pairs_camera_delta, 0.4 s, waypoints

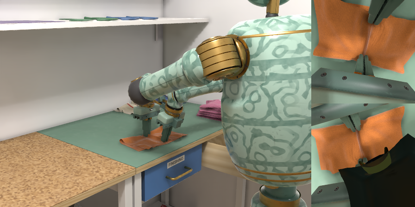R 36 139 1488, -23 86 45, 69 -18 70, 2. L -37 125 1557, 0 97 25, -69 18 -70, 2. Base. Camera 1312, 0 -97 -24

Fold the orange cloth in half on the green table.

R: position x=+0 y=-2 z=+0 rotation rx=+0.3 ry=-0.1 rz=+0.4 grip=+18 | L: position x=+0 y=+4 z=+1 rotation rx=-0.4 ry=-0.2 rz=-0.6 grip=-2 | base forward=-1 left=+0 turn_left=+0.1
